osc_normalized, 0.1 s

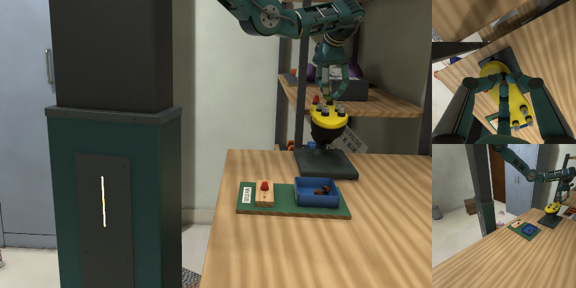R 486 -367 1013, 8 -7 -99, -69 -73 0, 8, tips 0 -13 152, 11 6 152, -10 6 151. Base. Camera -880 -431 1207, 93 28 -25, 29 -96 1

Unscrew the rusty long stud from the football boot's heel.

[0.002, 0.002, 0.000, -0.017, 0.016, 0.267, 1.00, 0.000, 0.000, 0.000, 0.000, 0.000, 0.000, 0.000, 0.000, 0.000, 0.000, 0.000, 0.000]
